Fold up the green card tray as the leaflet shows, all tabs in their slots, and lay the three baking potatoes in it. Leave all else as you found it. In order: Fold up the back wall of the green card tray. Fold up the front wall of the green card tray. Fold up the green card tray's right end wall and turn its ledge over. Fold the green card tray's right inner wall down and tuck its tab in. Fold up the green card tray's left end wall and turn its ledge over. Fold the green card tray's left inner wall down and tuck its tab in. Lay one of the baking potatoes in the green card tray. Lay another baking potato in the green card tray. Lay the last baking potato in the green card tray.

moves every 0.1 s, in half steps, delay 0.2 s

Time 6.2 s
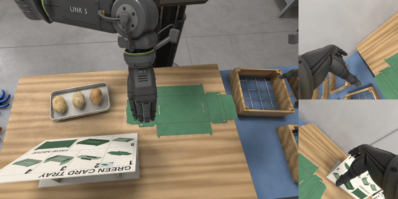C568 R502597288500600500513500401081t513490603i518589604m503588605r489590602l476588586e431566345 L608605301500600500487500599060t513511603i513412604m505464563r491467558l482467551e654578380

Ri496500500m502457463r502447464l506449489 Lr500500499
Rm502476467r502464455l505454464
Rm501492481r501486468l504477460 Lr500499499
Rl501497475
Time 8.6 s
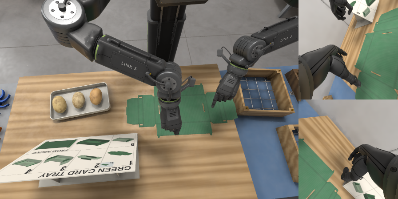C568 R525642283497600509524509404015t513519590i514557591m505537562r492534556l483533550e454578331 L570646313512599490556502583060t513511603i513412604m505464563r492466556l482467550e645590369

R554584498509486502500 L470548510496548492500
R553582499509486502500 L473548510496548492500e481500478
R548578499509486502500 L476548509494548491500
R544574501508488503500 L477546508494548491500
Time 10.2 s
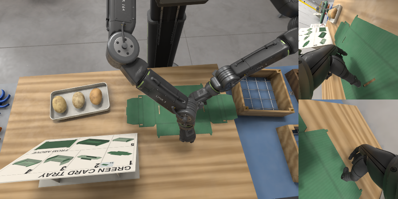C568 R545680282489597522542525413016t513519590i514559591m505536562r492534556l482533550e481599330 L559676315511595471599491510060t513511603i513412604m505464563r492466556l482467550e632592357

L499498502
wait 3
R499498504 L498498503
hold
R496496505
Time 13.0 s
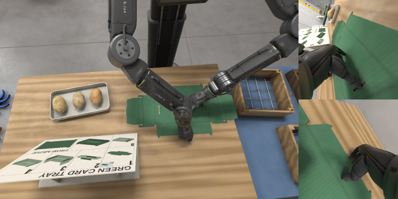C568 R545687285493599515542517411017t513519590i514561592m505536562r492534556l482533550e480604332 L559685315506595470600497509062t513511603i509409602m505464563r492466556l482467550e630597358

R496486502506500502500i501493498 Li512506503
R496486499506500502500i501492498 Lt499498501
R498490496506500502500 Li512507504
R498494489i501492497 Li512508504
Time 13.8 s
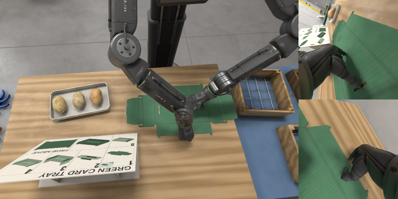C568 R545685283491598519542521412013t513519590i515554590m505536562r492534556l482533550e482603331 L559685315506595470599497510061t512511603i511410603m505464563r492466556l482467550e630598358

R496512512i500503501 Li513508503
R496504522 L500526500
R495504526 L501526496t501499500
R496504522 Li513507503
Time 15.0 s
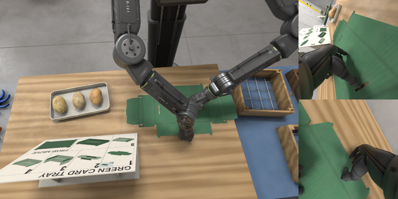C568 R545685286483592535539539416019t513519590i513566593m505536562r492534556l482533550e489603332 L559685314505595470600498510061t513511603i515411604m505464563r492466556l482467550e630597357

R499490512514500505500i502485496
R499488514i503484495
R498488516i503483495
R498488516i503482494 Li507508503
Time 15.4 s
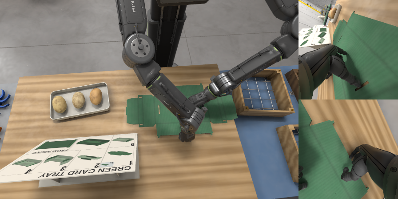C568 R544683286480588543537547420019t513519590i513565593m505536562r492534556l482533550e493603332 L559685314505595470600498509061t513511603i515410604m505464563r492466556l482467550e630597357

R498488519498498499500i503481494e483486492 L502528501
R500488520i503480493 Li506509503
R499490522i504480492
R500494520i504480492 Li505510503
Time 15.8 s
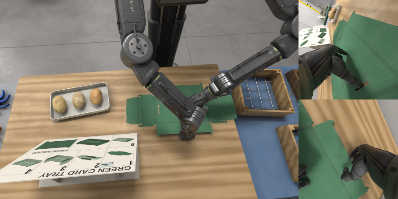C568 R544681287480589542537547420019t513519590i513565593m505536562r492534556l482533550e490600331 L558685314504595471600498509061t512511603i515410604m505464563r492466556l482467550e630596357

R500498517i504480492
hold
Ri503483494 Li504512504
Rt501500500i502487496 Li503513504
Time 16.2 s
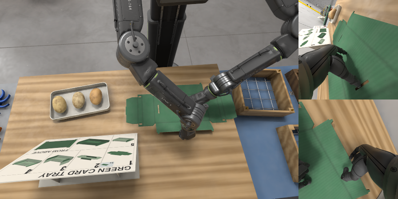C568 R544679288480589541537546419014t513519590i515556588m505536562r492534556l482533550e489599330 L558685315504595471600498509062t512511603i515409603m505464563r492466556l482467550e630596357

Ri501493499
Ri500497500 Li504514504
R498498503i499499501 Lt501500500i504515504
R495486506i499501502 Li503515504
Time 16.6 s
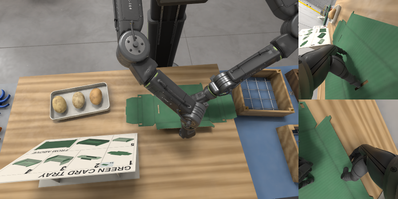C568 R544680289480589542538546420010t514520590i516548587m505536562r492534556l482533550e489600331 L558685315504595470600498509062t512511603i514408603m505464563r492466556l482467550e630596357

R492478514i499503502
R492476524498500499500i499503501 Li503516505
R488480533495500496500i500501500
R481486536486500492500i500498499 Li503517505
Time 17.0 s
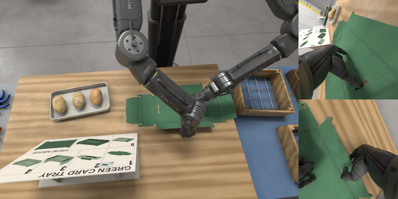C568 R544678291480589542538546420014t514520590i514556591m505536562r492534556l482533550e486598330 L558685315504595470600498508062t512511603i513409603m505464563r492466556l482467550e629596357

R470492540480498490500i500496499 L501524498
R459496545475498486500 L499522504
R454498548475500486500e412486507 L498520509i503516504
R450502550475500486500i501493498e413492513
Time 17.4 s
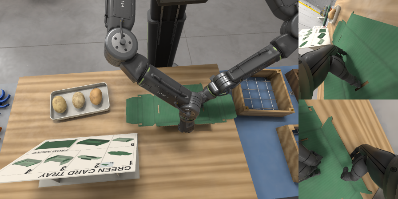C568 R541676295483592534539538416017t514520590i514561592m505536562r492534556l482533550e475595329 L558685315505595471600498508061t512511603i513411604m505464563r492466556l482467550e629597357

R451508553480500487500e422500517 Li505515504
R452516554481500488500i501491497
R456524552484500491500 L503520502i507514504
R463530547486500492500i501491497
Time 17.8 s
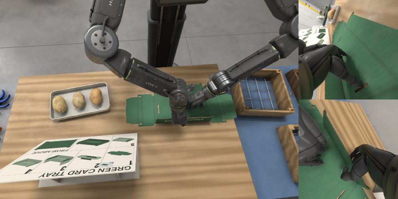C568 R534676302489597521542523412017t514519590i513562592m505536562r492534556l482533550e462595332 L557685316506595470600497509060t513511603i510412604m505464563r492466556l482467550e630598358

R472536541488500493500i501492498 Li508514504
R482538534489498494500
R490538527489498494500
R494536521489500494500i500498500 Li509514504
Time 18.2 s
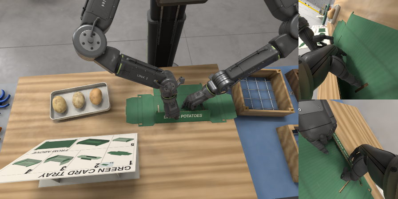C568 R529680308494599512542514410014t514519590i515556590m505536562r492534556l482533550e455599336 L557685316506595470599496509060t513511603i511412604m505464563r492466556l482467550e630598358

R496532515492500494500i500499501
Ri499501501
Li509514504
Ri499502502 Li510513504
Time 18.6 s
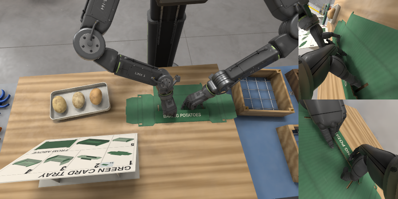C568 R529685311497600506543507410013t514520590i515554589m505536562r492534556l482533550e454604338 L557685316506595470599496510060t513511603i511412604m505464563r492466556l482467550e630598358

R499508504500500500500i499503503
Ri499504503
Ri498505504 Li510513504
Ri498506504
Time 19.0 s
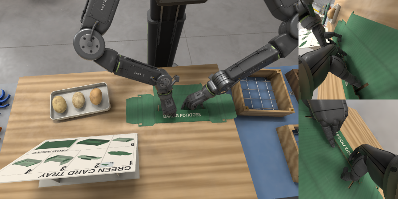C568 R529686311498600506543506410013t514520590i515555589m505536562r492534556l482533550e453604338 L557685316507595470599496510060t513511603i512412604m505464563r492466556l482467550e630598358

Ri498506505
Ri498507505
Ri498507505 Li511512504
Ri498508505
R500504500i498509505
R501494496i497510506
R501482488503500502500
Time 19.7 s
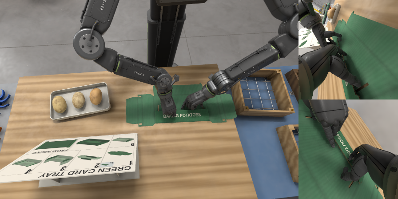C568 R528685311498600505543506410014t514520590i515556590m505536562r492534556l482533550e453604338 L557685316507595470599496510060t513511603i512412604m505464563r492466556l482467550e630598358

R501468478505500504500i498509504e508468483 Li511511503
R501460468509500504500
R503460460511500506500i499502500
R503466452511500506500i500499499
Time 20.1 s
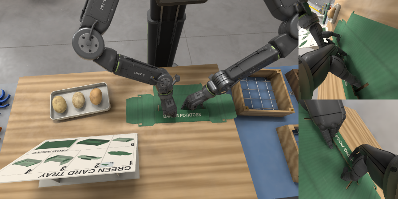C568 R529682309497600507543508410018t514520590i513565595m505536562r492534556l482533550e454600336 L557685315507595470599496510060t513511603i513412604m505464563r492466556l482467550e630598358

R504476451i500497499 Li511509502
R503484452i500495498
R504492458i501494498
R502496464 Li511508502
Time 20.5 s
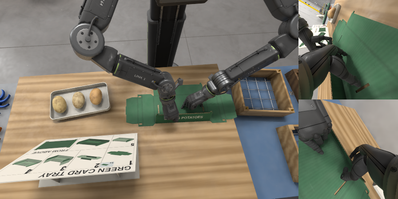C568 R529677302494599512543514411018t514519590i513565594m505536562r492534556l482533550e456595334 L557684315506595470599496510059t513511603i513413604m505464563r492466556l482467550e630598358

R501500476 Li511507502
Ri500499499 Li511506501
L505522506504502488500i511505501
hold
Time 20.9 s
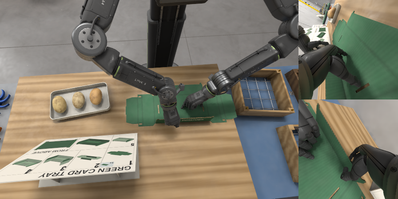C568 R529676297494599513543514411016t514519590i514559592m505536562r492534556l482533550e458595333 L557684315507595470599496510060t513511603i513413604m505464563r492466556l482467550e630598358

Li511504501
Li511504501
Li511503501
Li511503501
L502522507i511502501
hold
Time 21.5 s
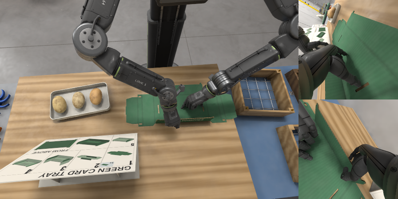C568 R530677297494599512543514411015t514520590i514559592m505536562r492534556l482533550e458595333 L558685315507595471599496510061t513511603i513411604m505464563r492466556l482467550e630598358

R498502499 Li512502500
Li512501500
R498502499
R498502499
Li512501500
hold
Li512500500
hold
R499494502 L500520507504502488500
R497478508500496500500 L498520506508502489500i512500500
R494464515500490500500e484472498 L499518504514502491500i512500500
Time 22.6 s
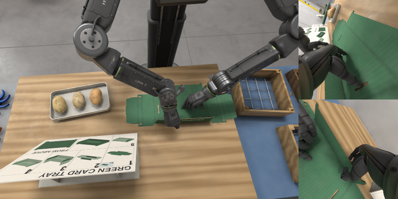C568 R530676296494599512543514411015t514520590i514559592m505536562r492534556l482533550e458595333 L558685315507595471599496511061t513511603i513410603m505464563r492466556l482467550e630598358

R490460523500476500500e476464499 L499516504517502490500
R488466529502464501500e476462499 L500514503520502490500i512499500
R491472533500454503500e477464500 L499512504520500490500i511500500e471486476
R491478536500450503500e479466502 L500512503520500490500i511500500
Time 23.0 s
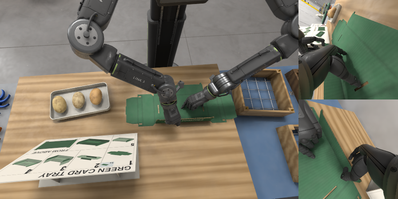C568 R529671299492599511552514416015t514520590i514559592m505536562r492534556l482533550e455590333 L558685315507597477599496510061t513511603i513409603m505464563r492466556l482467550e628594355

R493480537500450503500e484468501 L499510504520502493500i510500500
R491484538500450503500e487468500 L499510504518502493500
R493486540500450503500 L498510506
R496488539500448503500 L497510508508502493500
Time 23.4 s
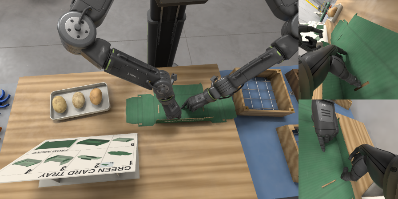C568 R527668305487599508575515436015t514520590i514559592m505536562r492534556l482533550e451585333 L558684315507599488599494511062t513511603i516409603m505464563r492466556l482467550e626594353

R497490540500448503500
R499492542500448503500
R502492541500450503500 L501512508i507499499
R502496541502450504500 Li506499499
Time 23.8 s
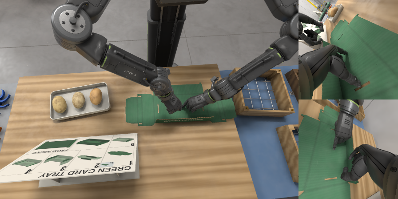C568 R527666311484599504589516457015t514520590i514559592m505536562r492534556l482533550e450580333 L558684315507599489599494511061t513511603i517409603m505464563r492466556l482467550e626594353

R502496541502450504500e505486496
R506498542500448503500e508494496 Li505499499
R508498543500448503500
R508500543500448503500 Li504499499
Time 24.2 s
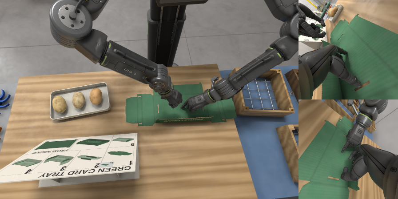C568 R527666317482598499597518483015t514520590i514559592m505536562r492534556l482533550e451577332 L558684315507599489599494511062t513511603i517409603m505464563r492466556l482467550e626594353

R511502543500448503500 Li504499499
R512504541500448503500 Li503499499
R513504542500448503500 Li503500499
R515506541500450503500 Li502500499
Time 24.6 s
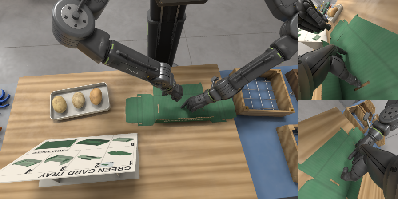C568 R529666324481598493597520515015t514520590i514559592m505536562r492534556l482533550e454577331 L558684315507599489599494510062t513511603i516409603m505464563r492466556l482467550e626594353

R516506542500450503500 Li502500499
R517508540500450503500 Li501500499
R517510540500448503500 L501510506502502494500
R520512540500448503500e541510488 Li501500499
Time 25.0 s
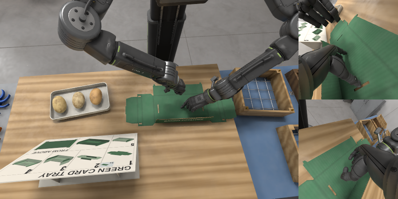C568 R531667330482598488590521538015t514520590i514559592m505536562r492534556l482533550e458578330 L558684315507599489599494510062t513511603i514409603m505464563r492466556l482467550e626594353

R520514540500448503500e543516489
R521516538500448503500e547518490 L500510503
R520518537500448503500
R521522536500450503500
